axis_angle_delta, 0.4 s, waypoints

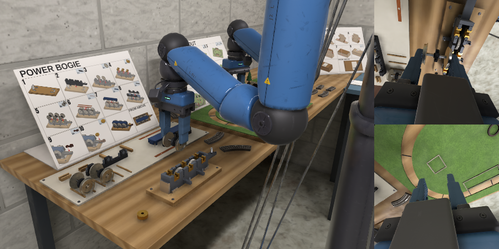R 305 -400 117, 0 0 -100, -64 -77 0, 40. L 351 62 116, 1 0 -100, -96 29 -1, 51. Base. Camera 33 772 460, 34 -86 -37, -93 -37 0

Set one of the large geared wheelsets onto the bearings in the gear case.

right position: 0.0 0.0 0.0
left position: -5.6 -2.2 -0.1; rotation: -0.59 0.81 0.04 0.5; gripper: 4.1
base: 0.0 0.0 0.0
